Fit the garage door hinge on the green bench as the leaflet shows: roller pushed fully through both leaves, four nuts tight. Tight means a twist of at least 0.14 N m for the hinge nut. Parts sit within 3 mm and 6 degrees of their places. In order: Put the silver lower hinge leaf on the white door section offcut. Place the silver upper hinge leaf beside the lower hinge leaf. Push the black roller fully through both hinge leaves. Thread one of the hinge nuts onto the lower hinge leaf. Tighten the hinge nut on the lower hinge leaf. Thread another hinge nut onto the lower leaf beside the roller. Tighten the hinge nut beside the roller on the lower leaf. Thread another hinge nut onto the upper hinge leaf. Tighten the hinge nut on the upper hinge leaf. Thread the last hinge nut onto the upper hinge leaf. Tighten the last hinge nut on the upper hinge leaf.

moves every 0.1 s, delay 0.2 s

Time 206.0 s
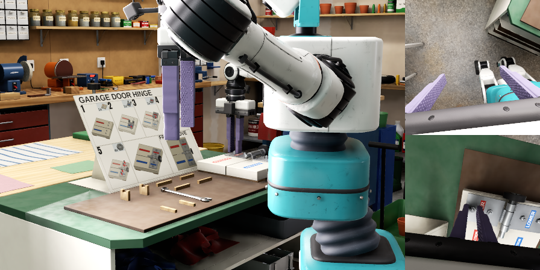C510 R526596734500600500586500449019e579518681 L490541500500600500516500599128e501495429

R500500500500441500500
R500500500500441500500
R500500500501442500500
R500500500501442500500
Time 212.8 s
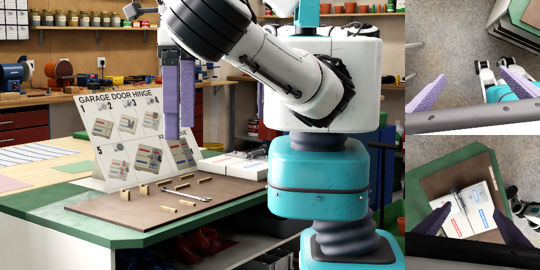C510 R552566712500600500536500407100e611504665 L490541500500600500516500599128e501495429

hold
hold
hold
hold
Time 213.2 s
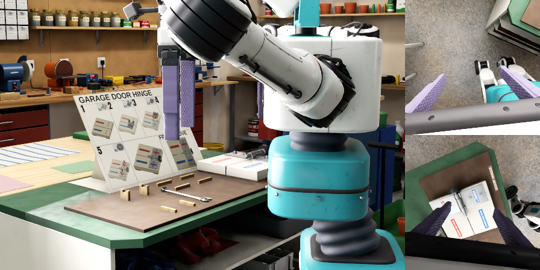C510 R552566712500600500536500407100e611504665 L490541500500600500516500599128e501495429

hold
hold
hold
hold
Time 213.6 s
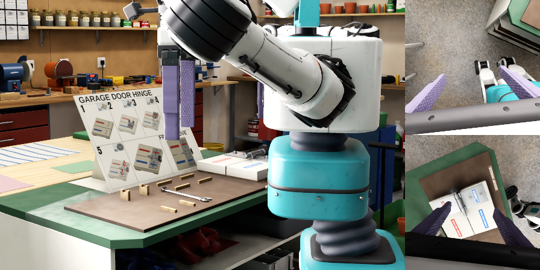C510 R552566712500600500536500407100e611504665 L490541500500600500516500599128e501495429

done
